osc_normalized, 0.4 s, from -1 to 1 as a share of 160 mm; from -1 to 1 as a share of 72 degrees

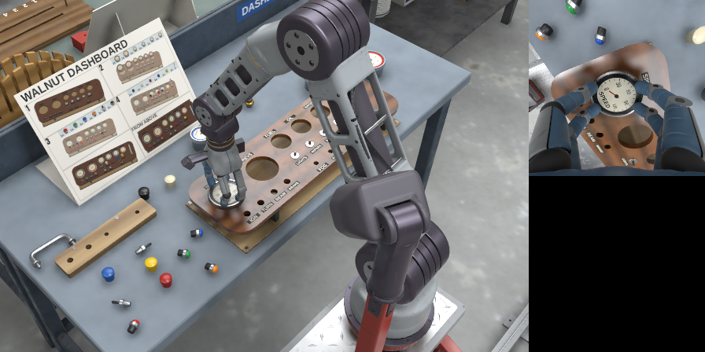R 721 12 93, -1 -1 -100, 95 -32 -1, 52, tips 19 -34 147, 18 34 146, -18 34 147, -18 -34 146. Base. Camera -2 627 1184, 47 -48 -74, -72 -69 0

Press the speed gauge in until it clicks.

[0.000, 0.000, -0.060, 0.000, 0.000, 0.000, 0.12, 0.000, 0.000, 0.000, 0.000, 0.007, 0.003, 0.000, 0.000, 0.000, 0.000, 0.000, 0.000, 0.000, 0.000, 0.000]
